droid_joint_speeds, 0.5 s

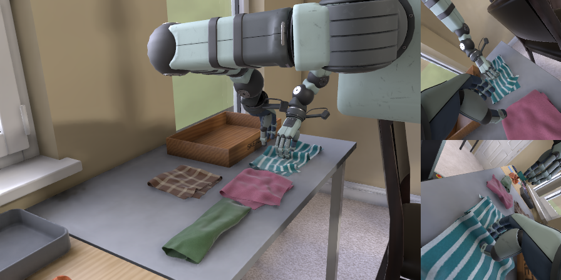R joints 100 38 -10 84 -42 -31 -109, 397 -331 752, 2 4 -100, 7 100 4, 18, tips 13 28 102, 18 57 104, 4 59 104, -11 58 102. L joints 86 11 77 105 38 13 -85, 372 -127 872, 0 -5 -100, -16 99 -5, 40, tips 12 -13 104, 18 -66 105, 3 -65 106, -10 -66 102. Torso joints 744. Base. Camera -79 778 1223, 54 -77 -33, -82 -56 -4

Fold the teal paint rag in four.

[-0.05, 0.03, 0.04, -0.05, -0.03, -0.04, 0.01, 1.00, 0.000, 0.008, -0.002, -0.002, -0.010, -0.002, 0.000, -0.010, -0.002, 0.000, -0.013, 0.000, 0.00, 0.00, 0.00, 0.00, 0.00, 0.00, 0.00, 0.50, 0.000, 0.000, 0.000, 0.000, 0.000, 0.000, 0.000, 0.000, 0.000, 0.000, 0.000, 0.000, 0.000, 0.000, 0.000, 0.000]
